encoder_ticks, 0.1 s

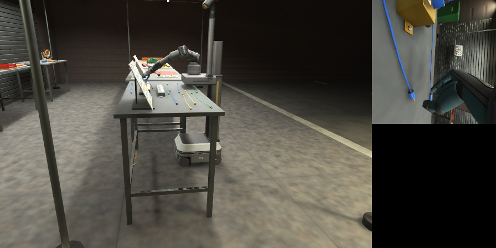R joints 117 -73 110 117 -39 -31 50, 553 -42 881, 26 -59 -77, 91 41 0, 13, tips 13 21 105, 12 58 105, 6 36 62. Torso joints 576. Base. Camera 526 2427 1203, -15 -94 -31, -99 15 2
3381,1216,3300,3384,1603,1693,2618,13,13,21,105,12,58,105,6,36,62,576,0,0,2048

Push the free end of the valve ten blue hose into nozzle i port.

3400,1206,3324,3376,1645,1694,2578,14,13,21,105,12,58,105,5,36,62,576,0,0,2048
